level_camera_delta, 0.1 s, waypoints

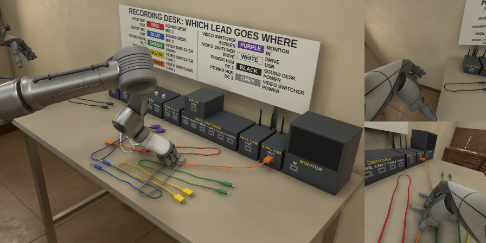R -48 747 1151, 21 91 37, 87 0 -50, 4, tips 18 37 120, 19 66 121, 7 47 78, -11 43 69. L -709 516 1625, 42 91 -2, -6 0 -100, 104, tips 9 10 133, 25 -112 135, 6 -113 135, -11 -113 131. Base. Camera 1609, 0 45 89, 100 0 0

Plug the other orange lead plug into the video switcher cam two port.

R501502498500500500496t501509499i501493499m500500496r500500496 L501500500500501501500 B500500500
